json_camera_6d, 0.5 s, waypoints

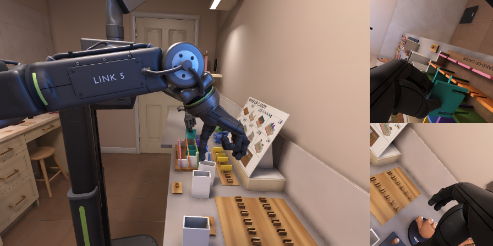R 75 68 379, -4 95 30, 97 -3 22, 65, tips 13 1 105, 20 78 106, 5 78 105, -8 34 56, -18 33 50. L 35 44 1034, 26 95 16, 24 -22 95, 0, tips 12 -34 104, 19 -46 106, 5 -45 106, -8 -36 47, -18 -35 43. Base. Camera 497, 4 -95 -30
{"right": {"position": [0.075, 0.068, 0.379], "rotation": [-0.222, -0.306, 0.926, 0.974, -0.028, 0.224], "gripper": 0.065, "thumb": [0.013, 0.001, 0.105], "index": [0.020, 0.078, 0.106], "middle": [0.005, 0.078, 0.105], "ring": [-0.008, 0.034, 0.056], "little": [-0.018, 0.033, 0.050]}, "left": {"position": [0.035, 0.044, 1.034], "rotation": [-0.935, 0.211, 0.283, 0.236, -0.223, 0.946], "gripper": 0.000, "thumb": [0.012, -0.034, 0.104], "index": [0.019, -0.046, 0.106], "middle": [0.005, -0.045, 0.106], "ring": [-0.008, -0.036, 0.047], "little": [-0.018, -0.035, 0.043]}, "base": [0.000, 0.000, 0.000]}

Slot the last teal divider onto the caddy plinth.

{"right": {"position": [0.074, 0.067, 0.379], "rotation": [-0.222, -0.306, 0.926, 0.974, -0.030, 0.224], "gripper": 0.065, "thumb": [0.013, 0.001, 0.105], "index": [0.020, 0.078, 0.106], "middle": [0.005, 0.078, 0.105], "ring": [-0.009, 0.034, 0.055], "little": [-0.018, 0.033, 0.050]}, "left": {"position": [0.034, 0.058, 1.038], "rotation": [-0.935, 0.211, 0.283, 0.236, -0.223, 0.946], "gripper": 0.000, "thumb": [0.014, -0.064, 0.087], "index": [0.016, -0.029, 0.097], "middle": [0.003, -0.028, 0.096], "ring": [-0.009, -0.036, 0.047], "little": [-0.018, -0.035, 0.043]}, "base": [0.000, 0.000, 0.000]}
